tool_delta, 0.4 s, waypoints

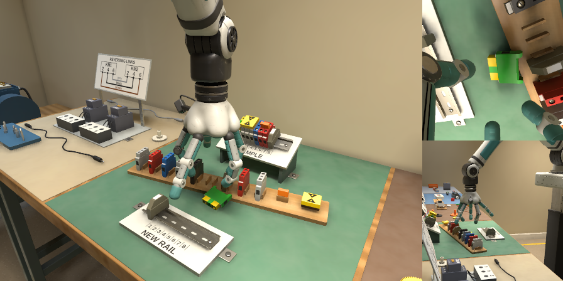R -1 287 487, 0 100 -5, 98 -1 -22, 65, tips 0 -41 147, 112 -36 129, 24 33 147, -24 33 146, -112 -36 130. Camera 1220, 0 41 91, 100 1 0

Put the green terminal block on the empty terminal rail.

R510508533497495555501t500500500i500500500m500500500r500500500l500500500
